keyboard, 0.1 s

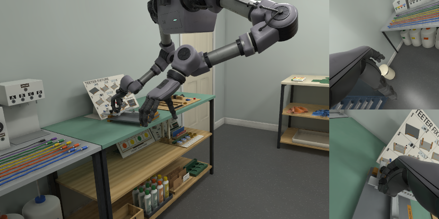R -341 460 1759, 0 100 -1, -79 1 61, 18, tips 16 31 124, 22 64 125, 5 63 125, -12 43 55, -28 40 51. L -30 263 865, 0 100 0, 91 0 41, 96, tips 15 12 123, 26 -105 124, 5 -106 125, -16 -106 122, -40 -102 103. Base. Camera 541, -1 26 97, 100 4 0

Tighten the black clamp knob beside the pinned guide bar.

R> a1 w1 e12 x15
